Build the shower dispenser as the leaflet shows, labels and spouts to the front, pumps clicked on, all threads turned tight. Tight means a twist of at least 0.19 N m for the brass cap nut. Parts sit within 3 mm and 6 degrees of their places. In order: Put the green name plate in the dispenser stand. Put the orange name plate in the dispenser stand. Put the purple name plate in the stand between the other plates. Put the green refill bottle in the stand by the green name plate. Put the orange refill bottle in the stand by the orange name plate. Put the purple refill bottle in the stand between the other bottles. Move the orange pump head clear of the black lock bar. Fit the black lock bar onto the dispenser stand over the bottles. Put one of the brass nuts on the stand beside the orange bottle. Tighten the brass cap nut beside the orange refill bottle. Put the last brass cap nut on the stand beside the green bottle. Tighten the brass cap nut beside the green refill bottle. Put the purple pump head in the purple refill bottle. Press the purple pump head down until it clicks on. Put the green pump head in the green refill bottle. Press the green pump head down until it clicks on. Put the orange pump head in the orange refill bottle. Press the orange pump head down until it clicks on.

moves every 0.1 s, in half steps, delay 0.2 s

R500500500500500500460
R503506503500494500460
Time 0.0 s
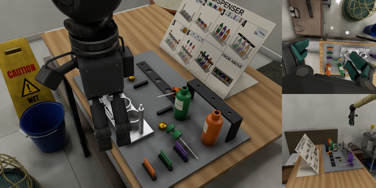C543 R484583324499600500470500595112e378485365

R511518509500484500460
R520534516500470500460
R531550523500456500460
R539560527500444500473e542504463
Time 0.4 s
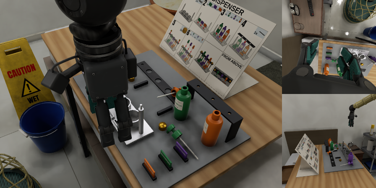C543 R486586326499600500462500593065e380485364

R542568530499438498500e550508460
R542570532499436498500e553510457
R543572534499434498500e558514453
R545570534500434500500e561518455
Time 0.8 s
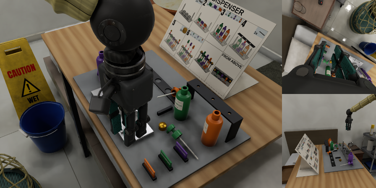C543 R494600332499600500427500569028e388485356

R545572534502434499500e565522455
R547578535501436497500
R551588540501436497500
R551590540500434500500
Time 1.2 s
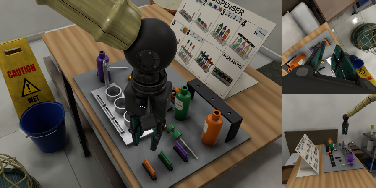C543 R504615339499600500403499526028e402490347

R547586533500434500500
R536570526501440497500
R523554518501444497500e543532471
R511536509501456497500
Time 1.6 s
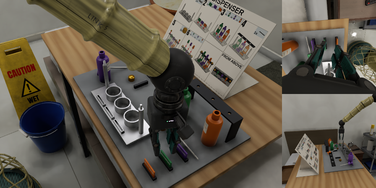C543 R514634347499600500403499477028e419499339

R504522505500470500500
R501508502500484500500
hold
hold
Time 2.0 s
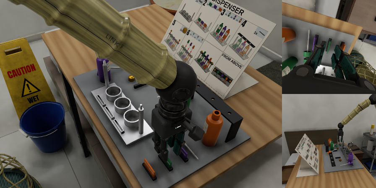C543 R516641348499600500413499450028e426505334

R500500500
R498512501499500498500
R499526503
R499534504
R501534502
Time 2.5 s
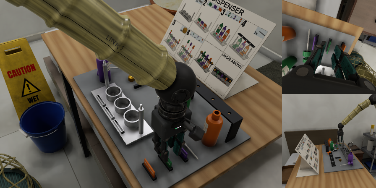C543 R516642349500600500414500449028e427505333

R498526501
R498516501
R498508501
R500502500
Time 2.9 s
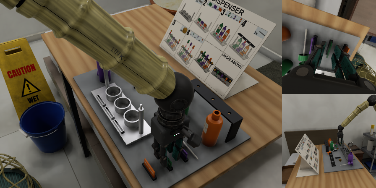C543 R516649349500600500414500449028e430508334

hold
R500498500502500499472
hold
hold
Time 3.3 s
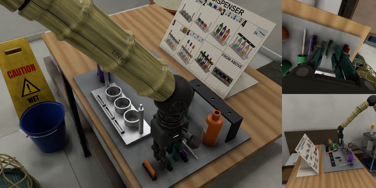C543 R516650349500600500414500449028e431509334

hold
hold
hold
hold
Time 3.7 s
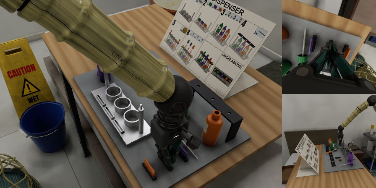C543 R516650349501600501414501449003e431509333

hold
R500482500
R500462500
R498436501e469472502
R498418501
R499402503
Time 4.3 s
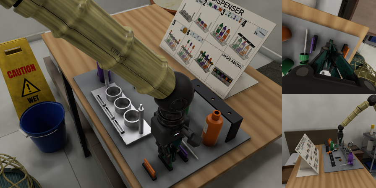C543 R517647349501600501414501449003e429507332

R497396503
R486400515
R472408530e444460516
R454430551
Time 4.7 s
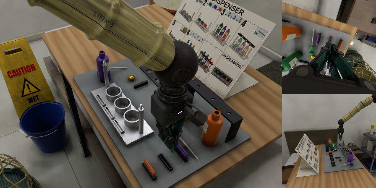C543 R516627349501600501414501449003e419499331

R440456568
R435484576
R430500580
R428508581e456486551
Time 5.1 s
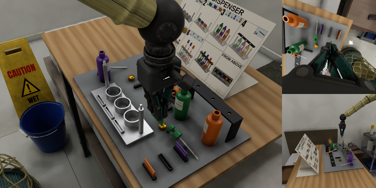C543 R507612359501600500414501449003e407490336

R428508581
R430510580
R431510578
R431512578501498502500e461494547
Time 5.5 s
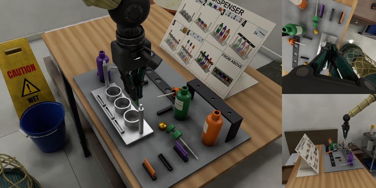C543 R492613377501600500414501449003e396487347

R430514580
R433524579
R437542571
R449562557e506514532
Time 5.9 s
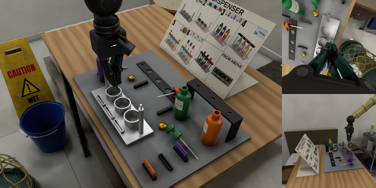C543 R477615393501600500414500448003e387485357

R460578545e530520520
R476582529e540524518
R488574515
R495552504
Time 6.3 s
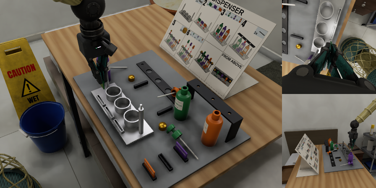C543 R465628406500600499414500448003e387488365

R498534501
R500520500
R500516500
hold
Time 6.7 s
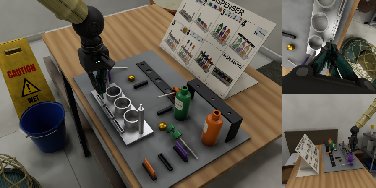C543 R463640408500600500414500448003e394492368

R500502500
hold
hold
R499504498
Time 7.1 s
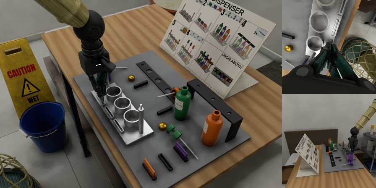C543 R463642408500600500414500448003e395493369

R499508498
R499510498
R500508500
R498506501
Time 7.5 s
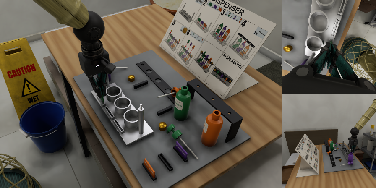C543 R463643408500600500414500448003e396493369

R498508501
R500512500
R500514500
R500512500
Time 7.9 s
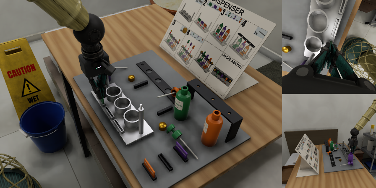C543 R463645408500600500414500448003e397494369

R500508500
hold
hold
R500500500498500501510
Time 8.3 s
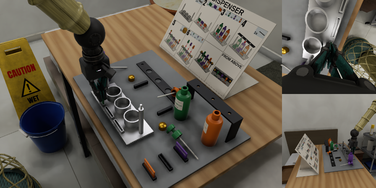C543 R463647408500600500414500448003e398495370

R500500500498500501508
hold
R500500500
R500498500
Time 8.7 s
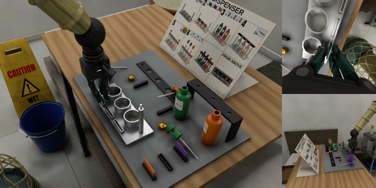C543 R463647408500600499414499448016e398495371

R498482501
R498462501
R498442501e465476484
R499428498500500500514e459470478
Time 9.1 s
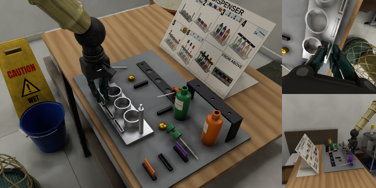C543 R463646408500600499414499448014e397495370

R505414490e458468468
R515408476e461468458
R532430449e486476450
R547458425e511486444
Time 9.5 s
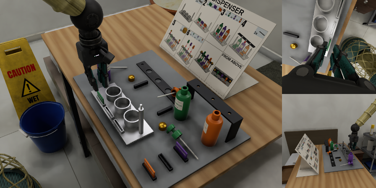C543 R464631407500600499414500448028e389488365

R555486412e530496444
R560500407e537502446
R558506407e540506449
R556508408e539508451
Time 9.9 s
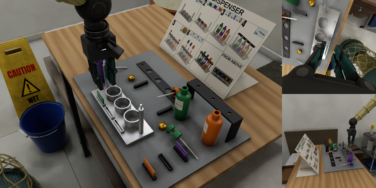C543 R473620393500600500414500448028e390485353

R558508407e541510451
R558510407e540512449
R558510407e538514449
R556512410e539516451
